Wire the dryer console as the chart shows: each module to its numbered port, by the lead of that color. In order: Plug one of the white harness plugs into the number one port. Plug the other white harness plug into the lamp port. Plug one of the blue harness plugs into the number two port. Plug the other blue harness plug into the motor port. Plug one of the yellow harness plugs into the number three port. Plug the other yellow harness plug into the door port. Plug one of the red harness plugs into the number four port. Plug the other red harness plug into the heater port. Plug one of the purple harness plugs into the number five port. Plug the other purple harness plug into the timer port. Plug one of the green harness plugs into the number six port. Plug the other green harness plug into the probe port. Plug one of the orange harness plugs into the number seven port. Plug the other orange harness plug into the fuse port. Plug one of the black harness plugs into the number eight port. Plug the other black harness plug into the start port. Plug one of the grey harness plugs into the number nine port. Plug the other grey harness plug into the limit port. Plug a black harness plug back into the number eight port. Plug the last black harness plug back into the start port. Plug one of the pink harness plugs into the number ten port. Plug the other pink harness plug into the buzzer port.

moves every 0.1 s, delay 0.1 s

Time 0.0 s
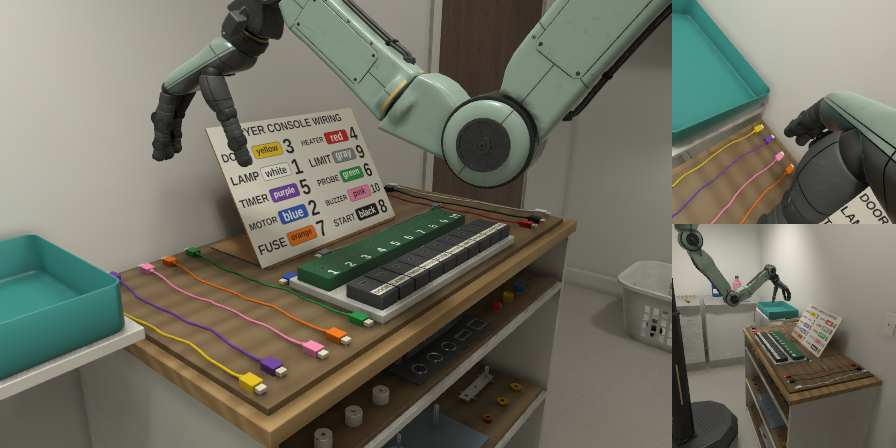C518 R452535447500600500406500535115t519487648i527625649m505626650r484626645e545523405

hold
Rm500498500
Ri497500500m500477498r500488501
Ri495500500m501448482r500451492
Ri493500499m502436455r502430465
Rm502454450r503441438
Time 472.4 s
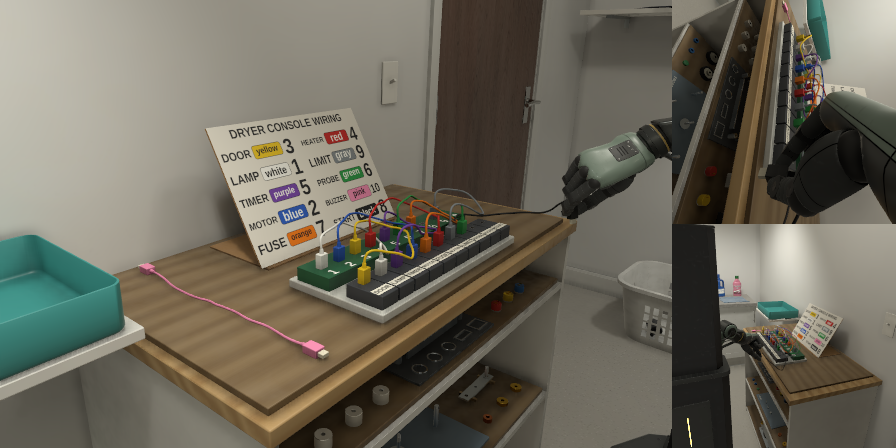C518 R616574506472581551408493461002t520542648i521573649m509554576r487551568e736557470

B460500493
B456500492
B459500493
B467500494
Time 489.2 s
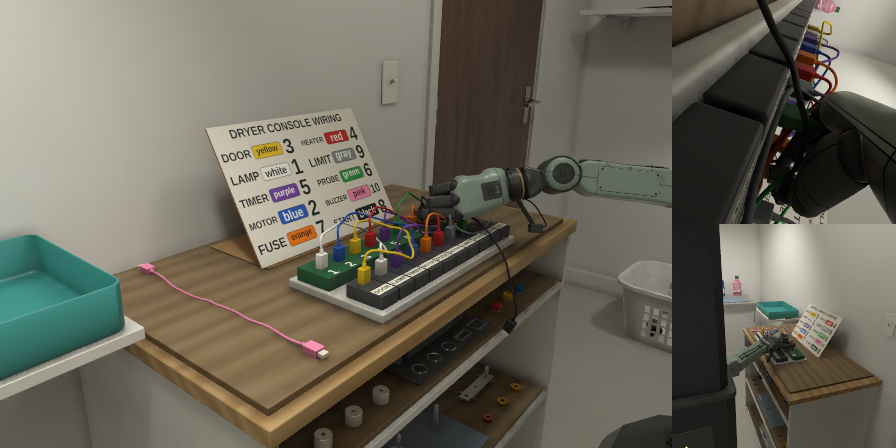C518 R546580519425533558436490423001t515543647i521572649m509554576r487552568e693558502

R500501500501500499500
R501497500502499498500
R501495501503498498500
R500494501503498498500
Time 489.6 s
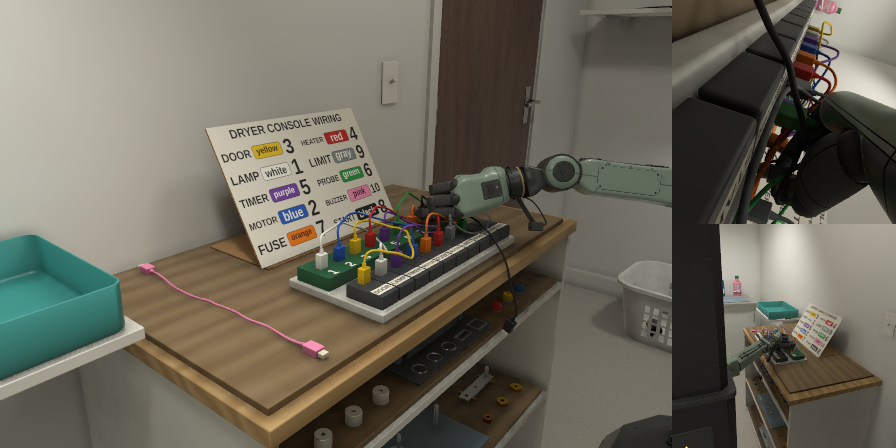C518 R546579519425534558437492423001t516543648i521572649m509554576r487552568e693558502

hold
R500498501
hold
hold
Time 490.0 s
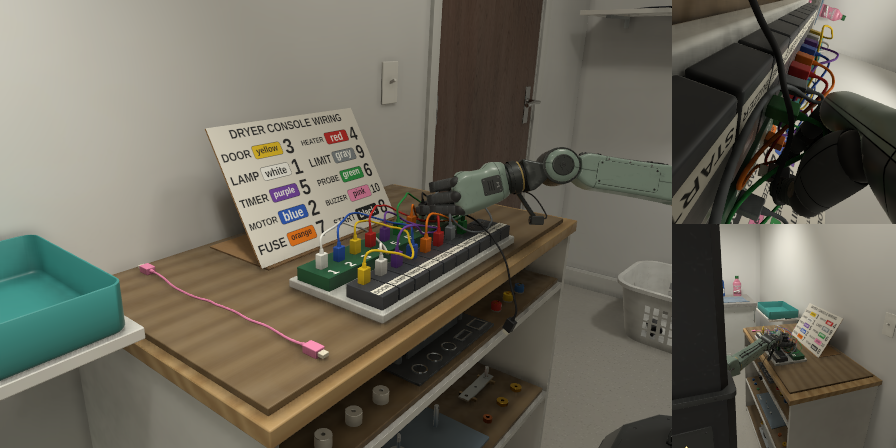C518 R547578520425534557438495422002t517542648i521572649m509554576r487552568e692558502

hold
hold
hold
R499500499497502501500
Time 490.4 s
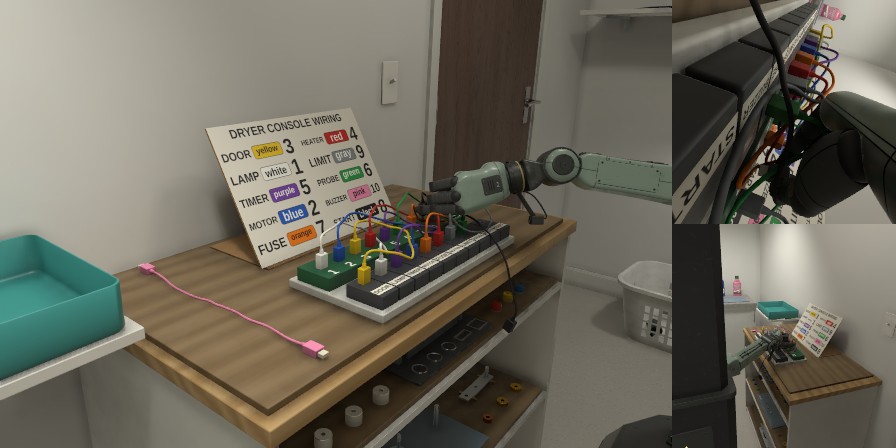C518 R547578520425533557438495422002t517542648i521572649m509554576r487552568e692558502

R499500498494505503500
R500500498493505504500
R500501498493504504500
R500501499496503503500
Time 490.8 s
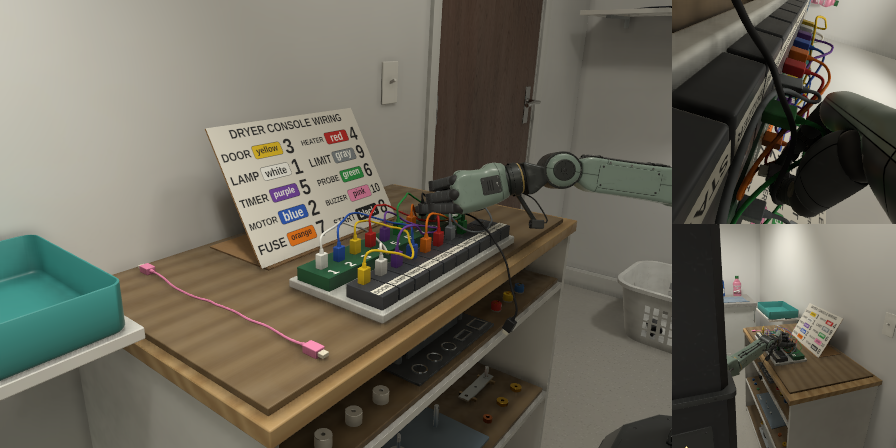C518 R546578519427535559434487426002t517542648i521572649m509554576r487552568e693558502

hold
hold
hold
R500501499499501498500
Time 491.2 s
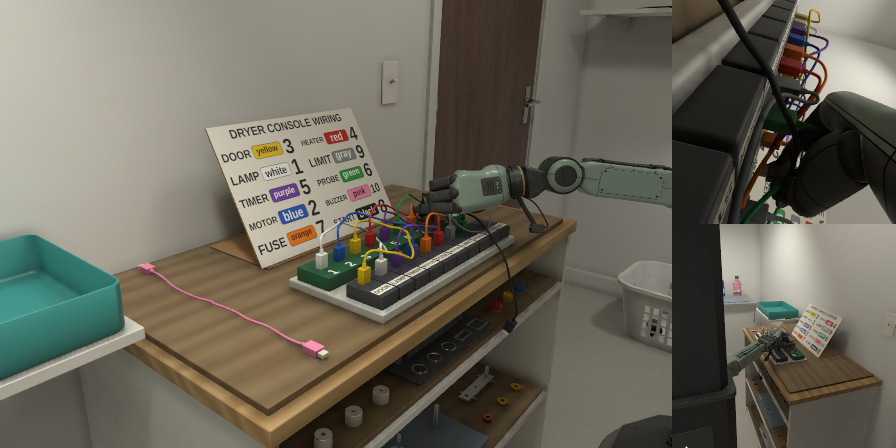C518 R546578519428535559433483428002t517542648i521572649m509554576r487552568e693558501

R500502499498503496500
R500502500
R500503500500501498500
R500504500500501499500
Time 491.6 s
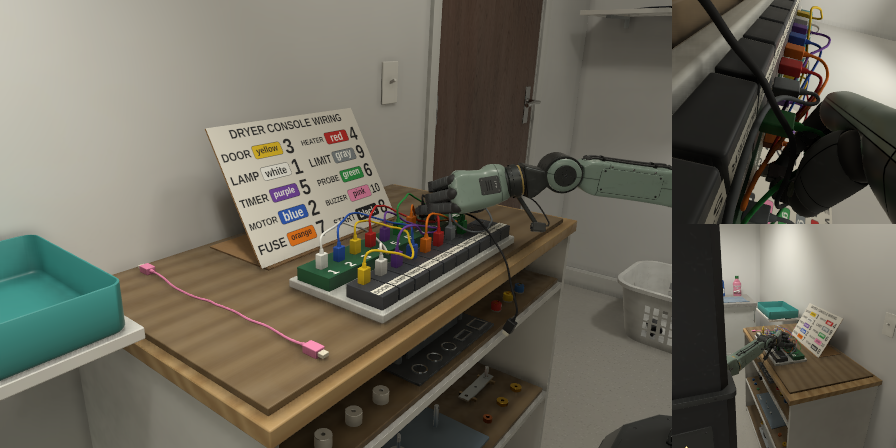C518 R546579519430539560430484430002t517542648i521572649m509554576r487552568e692558501

R500505500
R500506500498502502500
R500506500496502504500
R501506499
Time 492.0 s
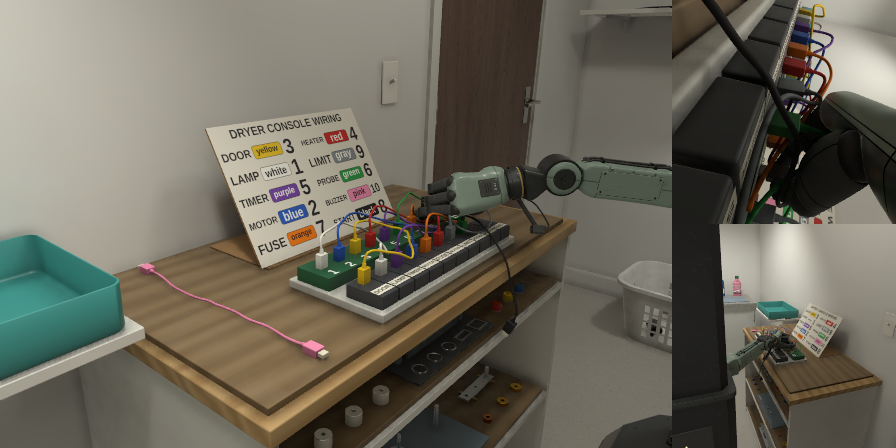C518 R546580519431539561429482432002t516543648i521572649m509554576r487552568e692557501

hold
R500506500
hold
hold
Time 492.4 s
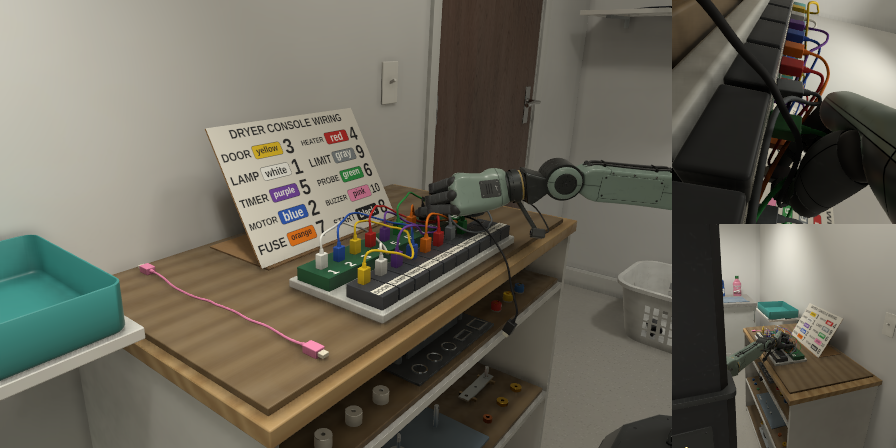C518 R547580519431539561429478433001t516543648i521572649m509554576r487552568e692558501

R500504500501500499500
R500502500502500498500
R500499500502499497500
R500496500502498497500
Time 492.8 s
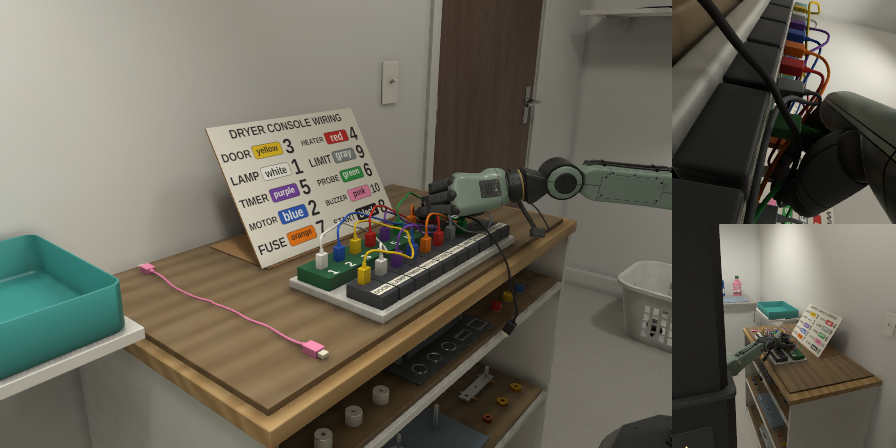C518 R547580519431539561429480433002t516543648i521572649m509554576r487552568e692558501

R500495501503498498500
R500495501
hold
R500498500
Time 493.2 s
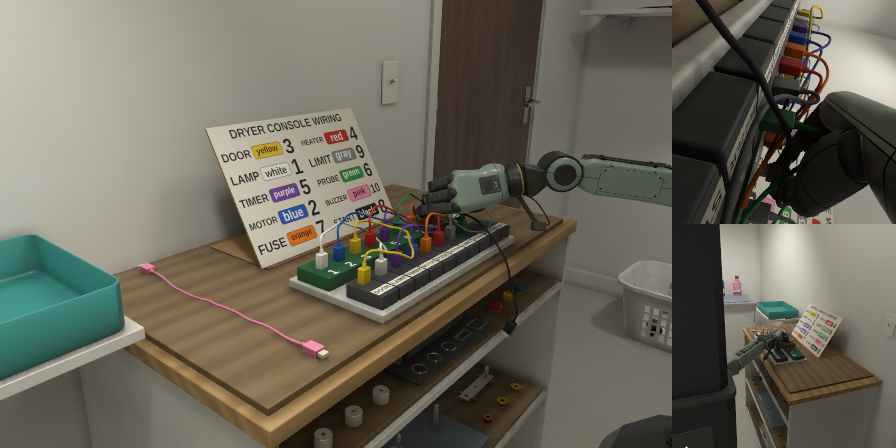C518 R547578519431540560430484430002t517542648i521572649m509554576r487552568e692558501

hold
hold
R500501499501499502500
R500501499501499503500
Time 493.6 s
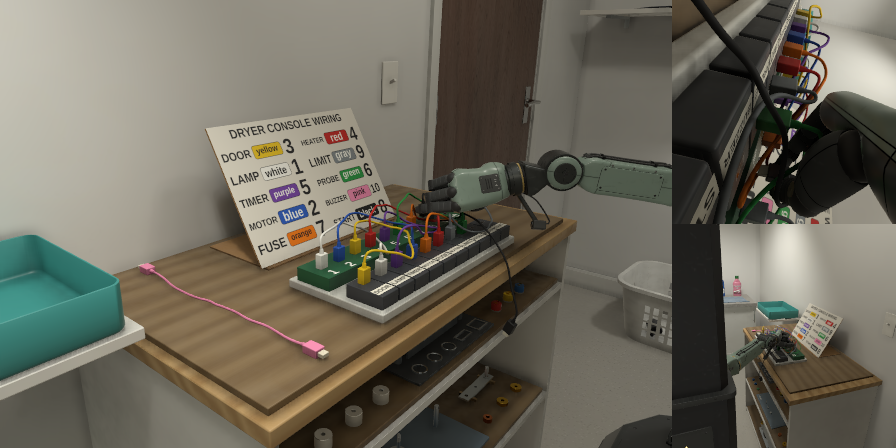C518 R547578519431539561430484430002t517542648i521572649m509554576r487552568e692558501

R500502500501499504500
R500502500501499504500
hold
R500500500500500501500
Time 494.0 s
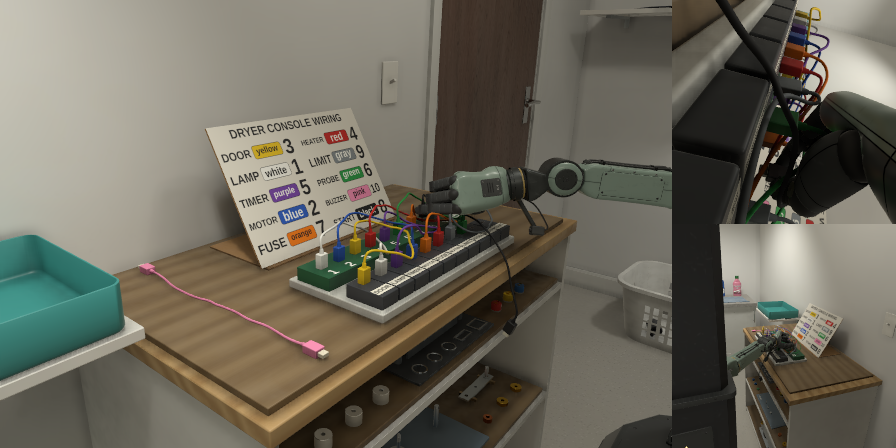C518 R546578519428535560432482429002t517542648i521572649m509554576r487552568e693558501

hold
hold
R501501499
R501502499501500501500
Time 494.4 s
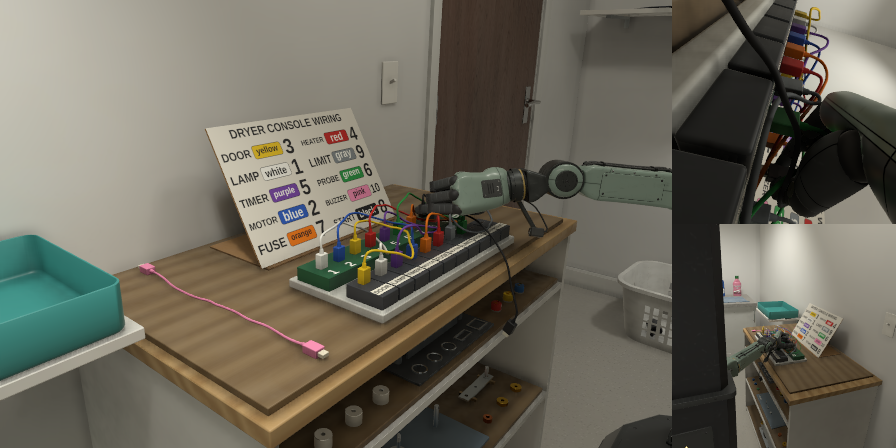C518 R546578519428534560432481429002t517542648i521572649m509554576r487552568e693558501

hold
R500502500
R500503500500501500500
R500504500500502501500
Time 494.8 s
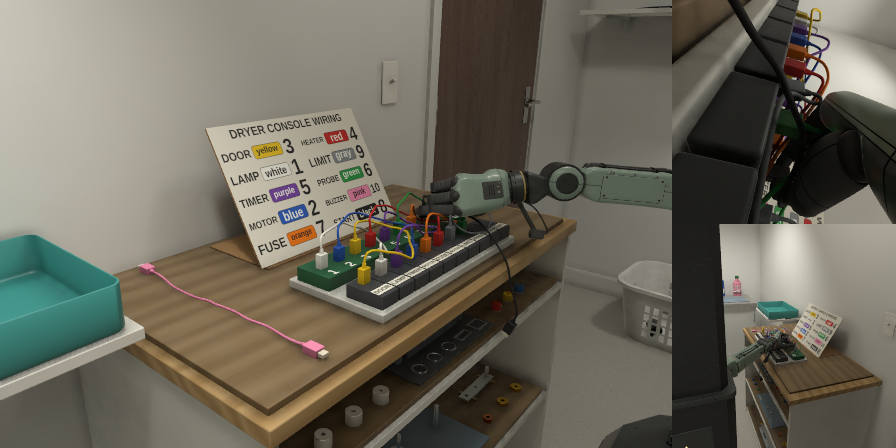C518 R547579519428533560432481429002t517542648i521572649m509554576r487552568e694558501

R500506500499502503500
R500506500497502504500
R500505499
hold
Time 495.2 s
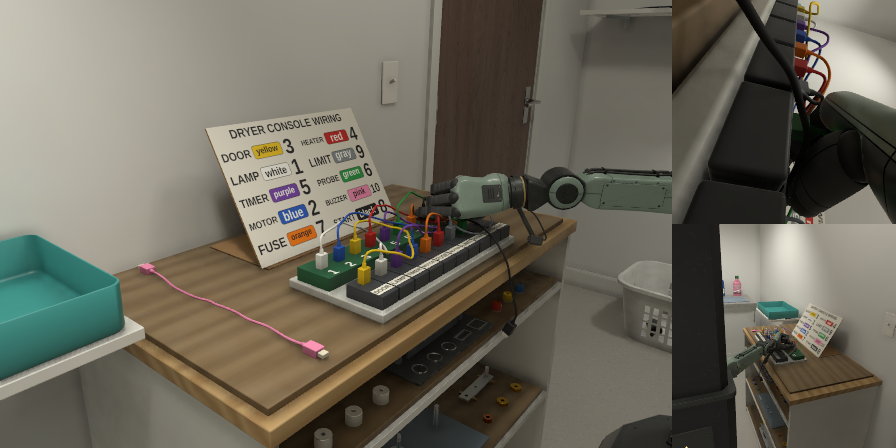C518 R547580519428533561431475432002t516542648i521572649m509554576r487552568e694558501

R501503500500500500500
hold
R500503500
hold
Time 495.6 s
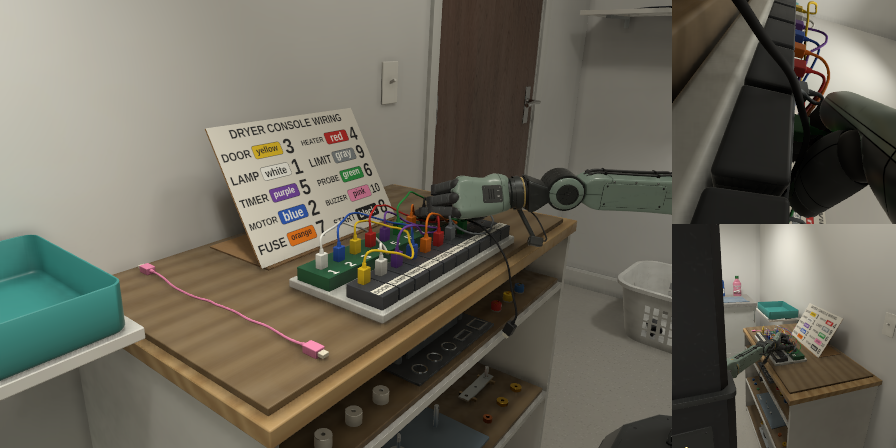C518 R547580519428533561431474432002t516543648i521572649m509554576r487552568e694558501

hold
R501500500503499499500
R501497500504499497500
R500495501504499497500
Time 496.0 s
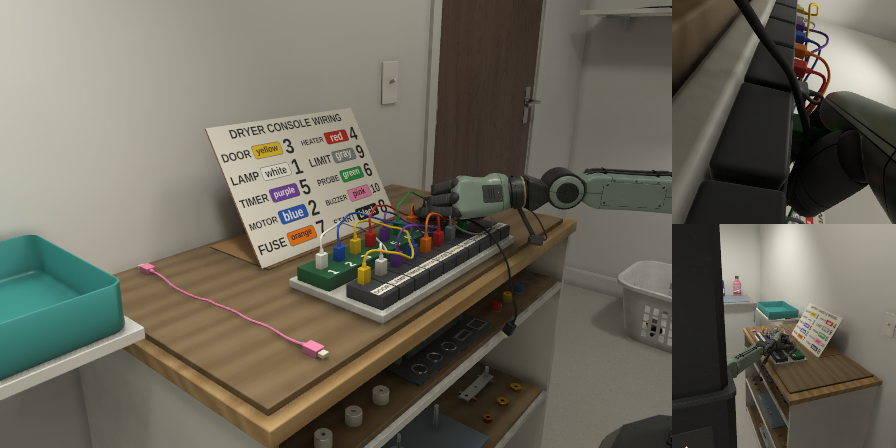C518 R547580519428533561431477431002t517542648i521572649m509554576r487552568e694558501

R500494501503498498500
hold
hold
R500499500
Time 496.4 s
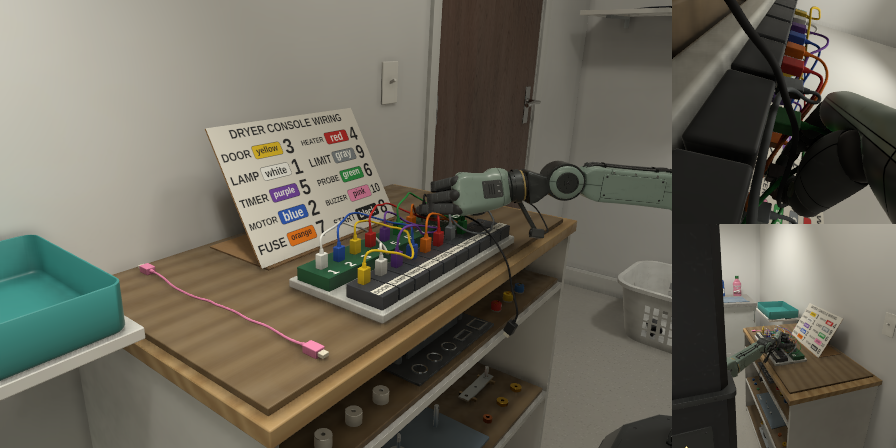C518 R547578520428533561432480429002t517542648i521572649m509554576r487552568e694558501

hold
hold
hold
R499499501496500497500
R498497502491499493500
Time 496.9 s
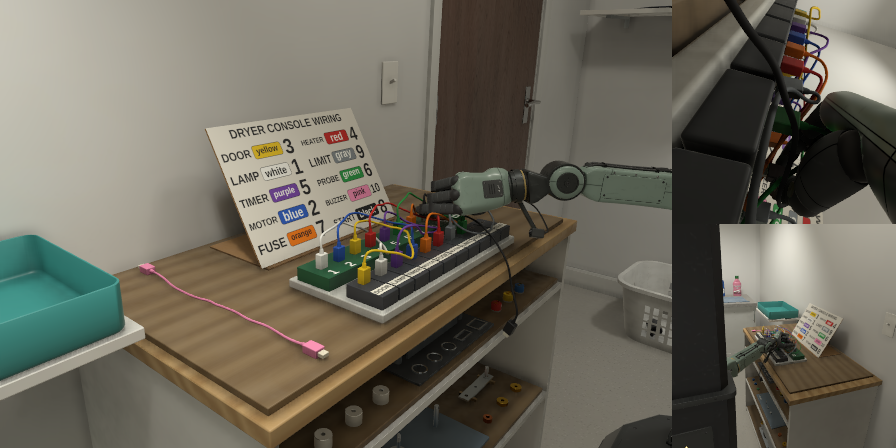C518 R547578520428533561432481429002t517542648i521572649m509554576r487552568e694558501

R496495503487499488500
R496496504484498485500
R496495503485498487500
R497497503489498490500
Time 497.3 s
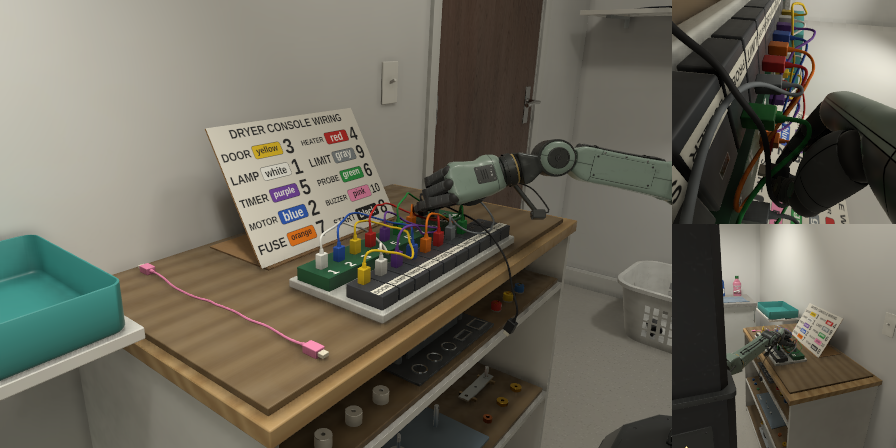C518 R546578520434554552430479432002t517542648i521572649m509554576r487552568e689556503

R498498501494499495500
hold
R501500500
hold
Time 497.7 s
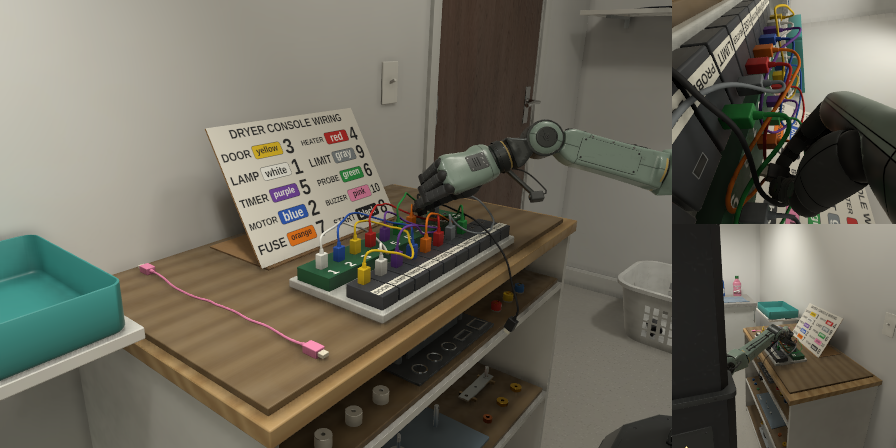C518 R545577521438565544429478433002t517542648i521572649m509554576r487552568e684555505

hold
hold
R497502502502498498500
R495503503504497496500
R497503503503498497500
